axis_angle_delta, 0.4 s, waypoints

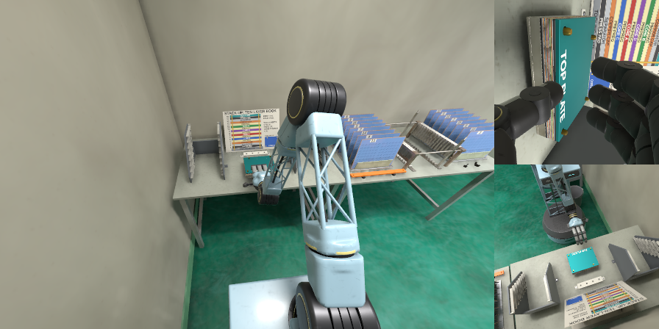R 762 47 109, 92 1 -39, 39 1 92, 25, tips 0 -26 176, 30 23 177, 0 23 177, -30 23 177. Base. Head -6 43. Camera 23 194 876, 73 -8 -68, -11 -99 0

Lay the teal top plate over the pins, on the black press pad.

position: -3.4 3.8 4.0; rotation: 0.06 0.95 0.32 1.3; gripper: 4.0; thumb: 0.0 -0.6 0.0; index: 0.0 0.7 0.1; middle: 0.0 0.8 0.0; ring: 0.0 0.8 0.0
base: 0.0 0.0 0.0
head: 0.1 0.0
